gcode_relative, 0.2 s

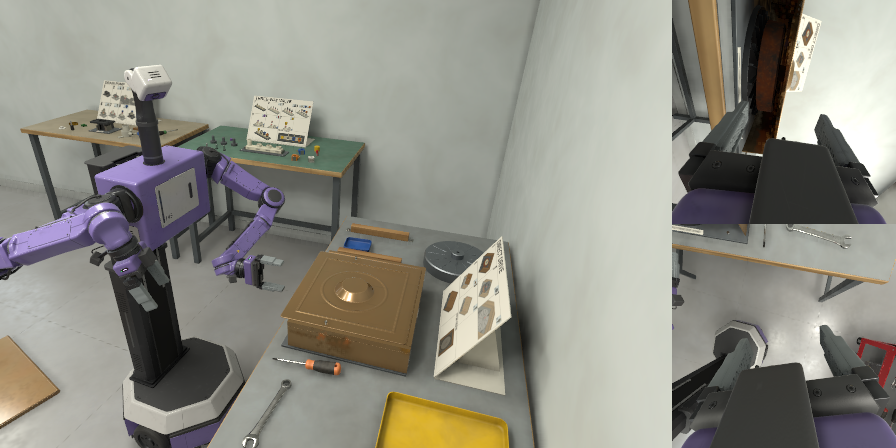R 376 -408 273, 34 16 -93, 42 -91 0, 94. L 501 5 88, 100 7 0, 0 0 100, 94. Base. Camera 1075 -1068 941, -29 83 -47, 94 35 3

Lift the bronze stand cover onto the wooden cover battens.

T2 G91 G1 X8.0 Y0.8 Z-1.2 A0.0 B0.0 C0.0 S53.8
